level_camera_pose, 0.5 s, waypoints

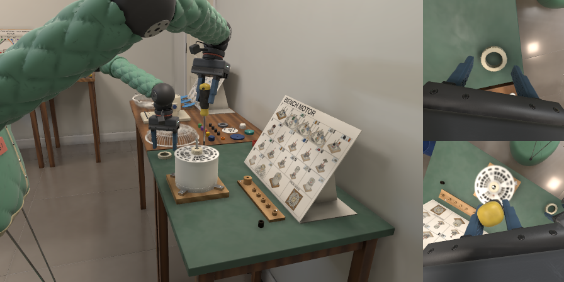R -14 247 1029, -16 94 -30, -87 1 49, 34. L -173 494 1240, 0 100 -1, -98 0 20, 72. Camera 540, 1 35 94, 100 -3 0
R497562507484594470413501549034 L457623560500600499402500520072

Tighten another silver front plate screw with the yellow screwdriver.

R496564508483594470413500550029
